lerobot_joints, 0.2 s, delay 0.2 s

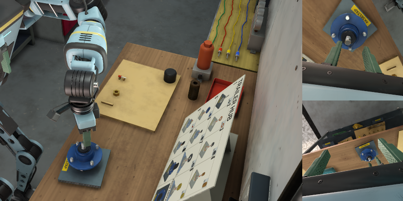R joints 150 43 -78 127 -47 100 -88, 285 -157 331, 0 0 -100, 0 100 0, 110. L joints 130 -4 -104 72 109 -80 114, 503 -80 138, 1 0 -100, -67 74 -1, 47. Torso joints 423. Base. Camera 889 -693 992, -21 68 -70, 93 36 7
{"right_j1.pos": 150.4, "right_j2.pos": 42.5, "right_j3.pos": -78.5, "right_j4.pos": 127.3, "right_j5.pos": -47.0, "right_j6.pos": 100.1, "right_j7.pos": -88.4, "right_grip.pos": 100, "left_j1.pos": 130.3, "left_j2.pos": -3.7, "left_j3.pos": -104.5, "left_j4.pos": 71.6, "left_j5.pos": 109.3, "left_j6.pos": -80.4, "left_j7.pos": 113.8, "left_grip.pos": 43, "t1.pos": 422.7, "forward.pos": 0.0, "left.pos": 0.0, "turn_left.pos": 0.0}

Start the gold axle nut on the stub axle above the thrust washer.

{"right_j1.pos": 150.5, "right_j2.pos": 42.5, "right_j3.pos": -78.4, "right_j4.pos": 127.3, "right_j5.pos": -46.9, "right_j6.pos": 100.2, "right_j7.pos": -88.4, "right_grip.pos": 100, "left_j1.pos": 133.6, "left_j2.pos": 11.4, "left_j3.pos": -107.7, "left_j4.pos": 90.0, "left_j5.pos": 108.4, "left_j6.pos": -76.8, "left_j7.pos": 118.8, "left_grip.pos": 40, "t1.pos": 422.4, "forward.pos": 0.0, "left.pos": 0.2, "turn_left.pos": 0.0}
